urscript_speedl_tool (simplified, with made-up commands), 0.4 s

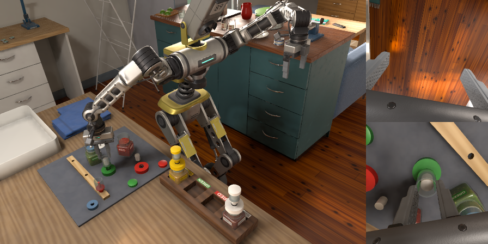R -386 793 975, 0 100 0, -99 0 -14, 28. L 414 563 1166, 0 100 0, 76 0 65, 110. Base. Camera 894, -4 56 83, 100 8 0

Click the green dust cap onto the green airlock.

right: speedl(in_tool([0.053, -0.055, -0.044, 0.00, 0.00, -0.07]), a=5)
right: rq_move(163)
left: speedl(in_tool([0.000, 0.000, 0.000, 0.00, 0.00, 0.00]), a=5)
left: rq_move(0)
set_base([0.000, 0.000, 0.000])
